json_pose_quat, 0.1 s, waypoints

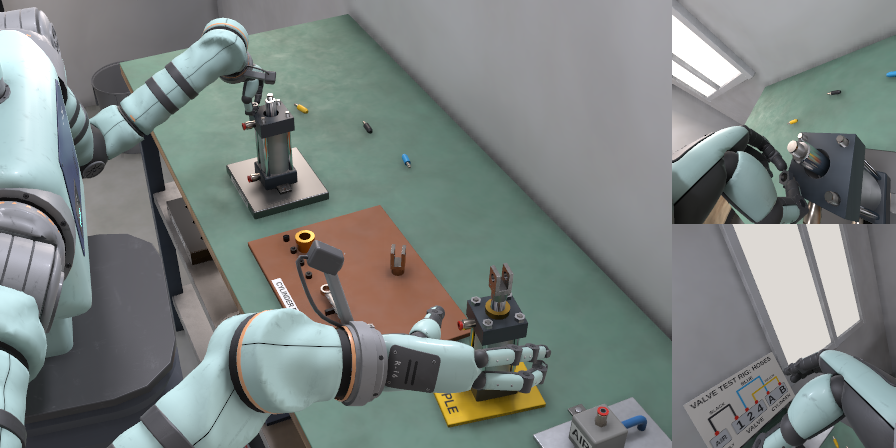R 410 -418 491, 72 57 -39, 63 -77 4, 81, tips 13 -10 103, 18 89 104, 3 90 105. L 359 535 165, 0 0 -100, -43 -90 0, 9, tips 16 -24 91, 15 -53 92, 5 -38 56. Base. Camera 161 -938 1066, 18 76 -62, 97 -25 -3
{"right": {"position": [0.410, -0.418, 0.491], "rotation": [0.170, -0.781, -0.290, -0.526], "gripper": 0.081, "thumb": [0.013, -0.010, 0.103], "index": [0.018, 0.089, 0.104], "middle": [0.003, 0.090, 0.105]}, "left": {"position": [0.359, 0.535, 0.165], "rotation": [0.001, 0.975, -0.220, -0.001], "gripper": 0.009, "thumb": [0.016, -0.024, 0.091], "index": [0.015, -0.053, 0.092], "middle": [0.005, -0.038, 0.056]}, "base": [0.000, 0.000, 0.000]}

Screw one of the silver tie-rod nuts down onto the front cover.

{"right": {"rotation": [0.169, -0.781, -0.290, -0.527]}, "left": {"position": [0.359, 0.536, 0.164], "rotation": [-0.001, 0.974, -0.225, 0.001], "gripper": 0.000, "thumb": [0.016, -0.032, 0.089], "index": [0.016, -0.044, 0.090], "middle": [0.005, -0.038, 0.057]}}
